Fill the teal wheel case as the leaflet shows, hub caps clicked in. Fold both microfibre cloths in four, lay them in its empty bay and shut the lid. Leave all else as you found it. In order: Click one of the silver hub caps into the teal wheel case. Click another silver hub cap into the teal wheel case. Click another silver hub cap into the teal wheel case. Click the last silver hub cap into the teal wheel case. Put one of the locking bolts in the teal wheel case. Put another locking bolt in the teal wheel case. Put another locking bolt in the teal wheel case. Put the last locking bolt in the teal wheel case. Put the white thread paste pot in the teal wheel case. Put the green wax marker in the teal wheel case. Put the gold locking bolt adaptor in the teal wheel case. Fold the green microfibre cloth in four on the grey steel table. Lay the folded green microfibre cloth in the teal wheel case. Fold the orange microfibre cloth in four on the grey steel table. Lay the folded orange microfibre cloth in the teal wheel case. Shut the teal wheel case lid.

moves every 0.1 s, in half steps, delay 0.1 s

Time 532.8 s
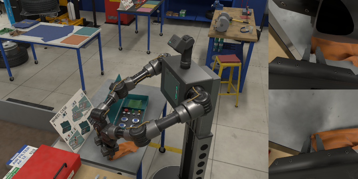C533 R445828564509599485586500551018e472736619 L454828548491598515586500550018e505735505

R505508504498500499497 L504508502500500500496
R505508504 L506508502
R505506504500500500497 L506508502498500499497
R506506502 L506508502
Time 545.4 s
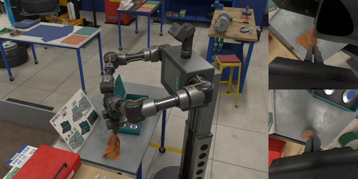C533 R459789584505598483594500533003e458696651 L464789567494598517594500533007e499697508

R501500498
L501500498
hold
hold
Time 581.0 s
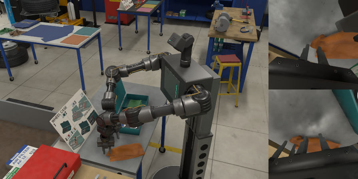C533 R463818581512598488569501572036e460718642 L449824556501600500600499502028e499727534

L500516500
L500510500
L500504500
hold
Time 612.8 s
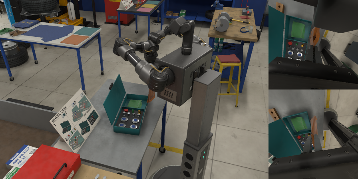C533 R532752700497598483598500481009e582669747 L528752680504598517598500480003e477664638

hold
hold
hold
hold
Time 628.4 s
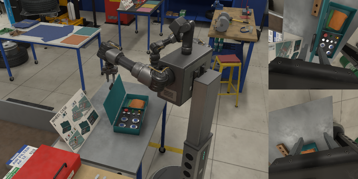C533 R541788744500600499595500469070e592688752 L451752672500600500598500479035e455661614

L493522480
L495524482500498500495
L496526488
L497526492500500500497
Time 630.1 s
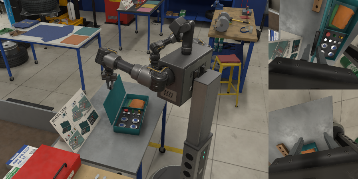C533 R541788744500600499595500469070e592688752 L450764667500600500598500480017e451669611

L506498498
L510496497
L510496497501500502500
L510496497
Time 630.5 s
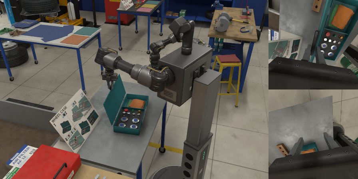C533 R541788744500600499595500469070e592688752 L451763667499600500598501480017e451669610

L513496498501500502500
L513496498
L512498496
L510498497501500502500
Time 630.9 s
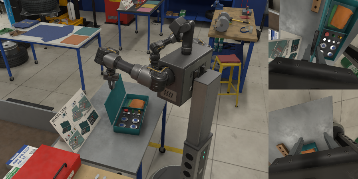C533 R541788744500600499595500469070e592688752 L453762666498600501598502480017e451668610

L510498497
L512498496e503488500
L512498496e503488500
L510498497500500503500e501498502
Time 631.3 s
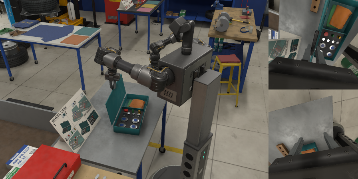C533 R541788744500600499595500469070e592688752 L455762666497600502598503480017e451667609

Le500502500
hold
L502500499
hold
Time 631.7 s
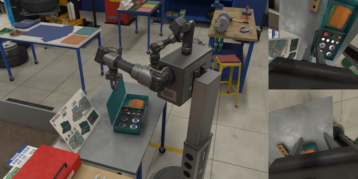C533 R541788744500600499595500469070e592688752 L457762666496600501598504480017e451667610

hold
L506498498
L513496498
L520496498501500502500
L522496497502500503500
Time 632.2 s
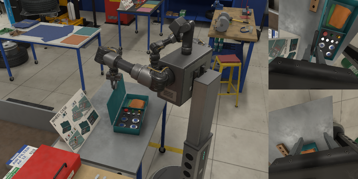C533 R541788744500600499595500469070e592688752 L458762665496600501598504480017e451666610

L525498494502500503500
L528498495501500504500
L530500494501500504500
L530500494501500504500
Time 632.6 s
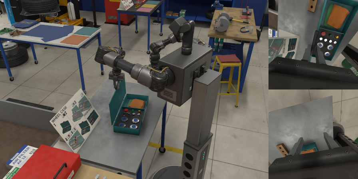C533 R541788744500600499595500469070e592688752 L463761664493600503598507480017e451666610

L531502492502500503500
L534502493502502503500
L534504493502502506500
L534506493502500506500
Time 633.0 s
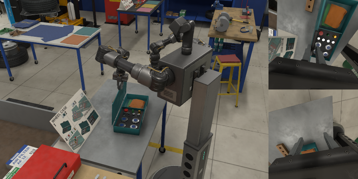C533 R541788744500600499595500469070e592688752 L469761663491599504597510480017e452666611

L536506492e512496516
L536508492501500504500
L534508493502500506500
L534510493
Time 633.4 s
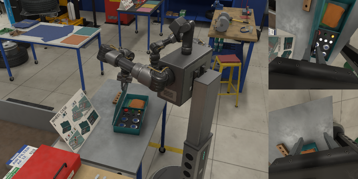C533 R541788744500600499595500469070e592688752 L477763662487599505597514480017e455665615

L534512493502500503500
L531514492501500504503
L531514492502500506500
L531514492
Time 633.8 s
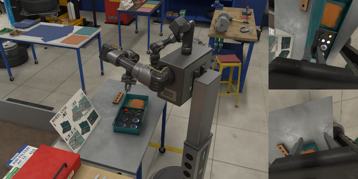C533 R541788744500600499595500469070e592688752 L484765660483598506596518480018e458667619

L531516495501500504500
L530518494502500506500
L530518494
L527518493502500503504e528502529
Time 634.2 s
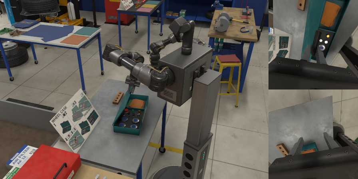C533 R541788744500600499595500469070e592688752 L490768659480598508596522480020e462669625

L527520493501500504500e529498531
L525520494502502506505
L528522495502502506500
L525522494
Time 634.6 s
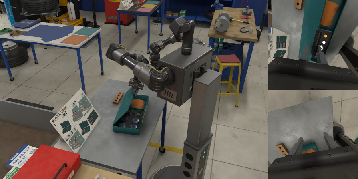C533 R541788744500600499595500469070e592688752 L496773658476597509595525480025e467671631

L523524494501500504500
L521526495502500506504
L521526495
L519526496503500505500
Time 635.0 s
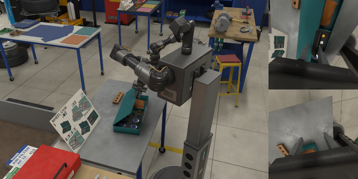C533 R541788744500600499595500469070e592688752 L501778657473596510594529480029e473675637

L519528496
L519528496502500506503
L517526496
L517526496501500504500
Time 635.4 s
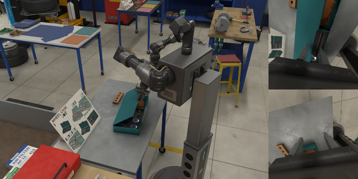C533 R541788744500600499595500469070e592688752 L505783656470595512593532481033e479681642

L514526495501500504500
L513524498502500503503
L509520499502500503500
L508520497501500504500
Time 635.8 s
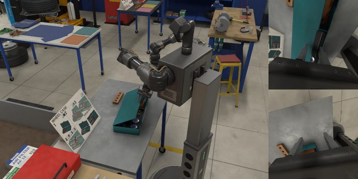C533 R541788744500600499595500469070e592688752 L508789655467594512592535481036e484687645

L506518498
L504514499501500502500
L502508499501500502500
L500506500
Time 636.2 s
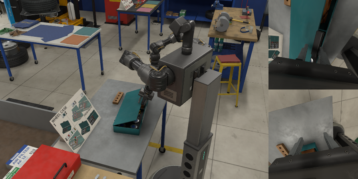C533 R541788744500600499595500469070e592688752 L510792655465593513591537481036e487691646

L499504498
hold
hold
L499506498501502502503
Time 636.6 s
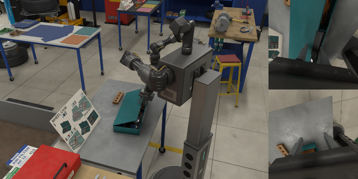C533 R541788744500600499595500469070e592688752 L510793655465593513591537481036e488692647

L499514498500502503504
L500518497501500504500e516512508
L500520497501500504506e519512509
L502520499
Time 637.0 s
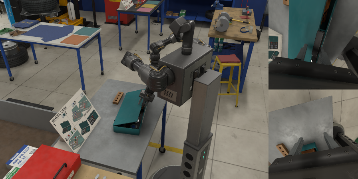C533 R541788744500600499595500469070e592688752 L511796655463592514590539481042e490693648

L502520499501500504500
L502522499
L500522500502500503504
L499520498
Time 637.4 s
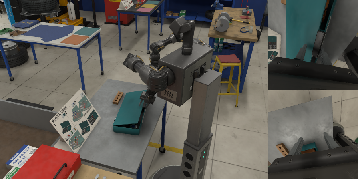C533 R541788744500600499595500469070e592688752 L511800654461591514589541481047e493697649

L500520500501502504500
L497520500
L497518500501500504503
L494516499
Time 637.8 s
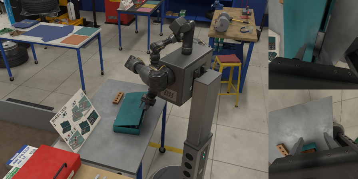C533 R541788744500600499595500469070e592688752 L512804654460590515588543481047e496702649

L496516501502500503500e501526494
L496514501
L493514500500500503503
L493512500500500503500
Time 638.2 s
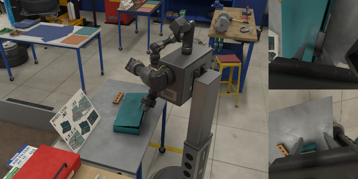C533 R541788744500600499595500469070e592688752 L512807654458589516588545482055e496706648

L494512499
L493510500
L493508500502502503500
L493508500
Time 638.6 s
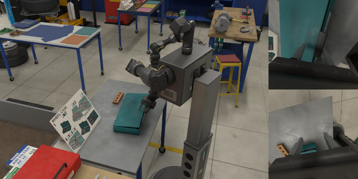C533 R541788744500600499595500469070e592688752 L512810654457589516587545482055e497708648

L491508501500500503503
L491506501500500503500
L491504501500500503504e495514493
L493504500
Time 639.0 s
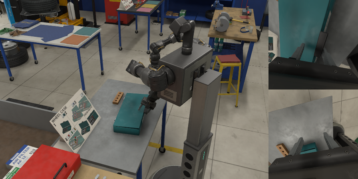C533 R541788744500600499595500469070e592688752 L512811654456588516587546482060e498710648

L493504500
L493504500
L493504500
L493504500
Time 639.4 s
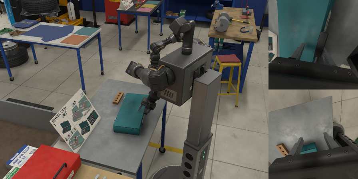C533 R541788744500600499595500469070e592688752 L512813654456588516587546482060e497712647

L491502501501502502500
hold
hold
L493500500500500503500
L496502501
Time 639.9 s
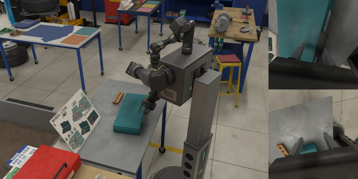C533 R541788744500600499595500469070e592688752 L512813654456588517587546482060e497713647

hold
hold
L497500500
hold
hold
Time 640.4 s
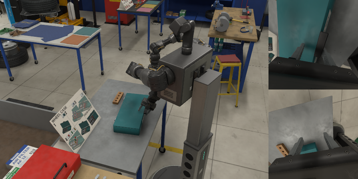C533 R541788744500600499595500469070e592688752 L512813654456588516586547482059e497713647

L499500498500500500503
L502502499
L503504498
hold
L502502499
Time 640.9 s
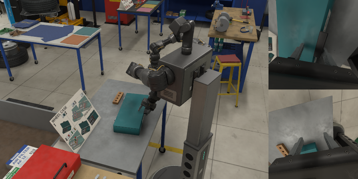C533 R541788744500600499595500469070e592688752 L512814654456588516586547482062e498713647

L502504499
hold
L500504500
hold
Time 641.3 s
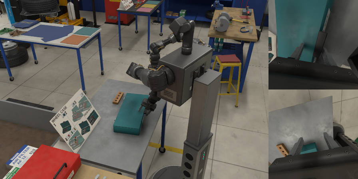C533 R541788744500600499595500469070e592688752 L512814654456588516586547482062e498714647

L500504500
L500504500502500499500
Le490510493
L500506500
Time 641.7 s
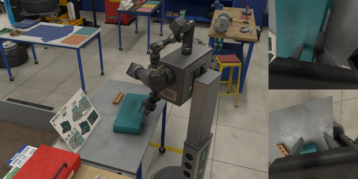C533 R541788744500600499595500469070e592688752 L512815654455588517586547482063e498714647

L500508500e487516489
L500500500e500498500
Le498494501
hold
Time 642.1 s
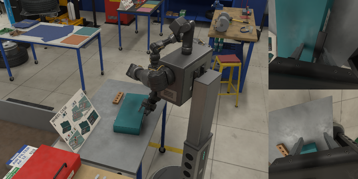C533 R541788744500600499595500469070e592688752 L512815654455588517586547482062e498716646

hold
hold
hold
L503492498494498492500
L507482493490496485505
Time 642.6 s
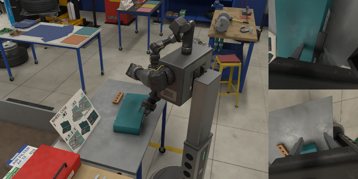C533 R541788744500600499595500469070e592688752 L512815654456588517586547482062e497715646

L511466487487496478500
L513454484486498470510
L501444477488500469500
L485446469493504473504
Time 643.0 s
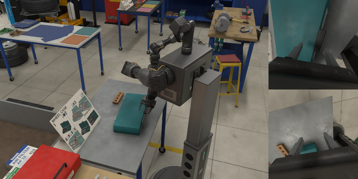C533 R541788744500600499595500469070e592688752 L515808652469595508593532481072e487708643

L467452457494506477500
L454458449495508482505e409454434
L449460448495508486500
L446460448495508486504
